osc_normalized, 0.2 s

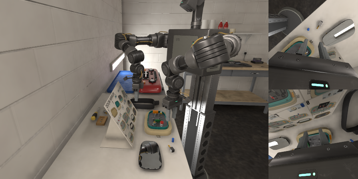R 430 -91 181, 0 0 -100, -58 -81 0, 37. L 375 217 175, 0 0 -100, 98 18 0, 37. Base. Camera 893 808 625, -41 -84 -35, -90 44 0

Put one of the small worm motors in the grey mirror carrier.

[0.109, -0.134, 0.287, 0.002, -0.005, -0.132, 0.33, 0.056, 0.137, -0.275, 0.001, 0.005, -0.261, 0.32, 0.000, 0.000, 0.000]
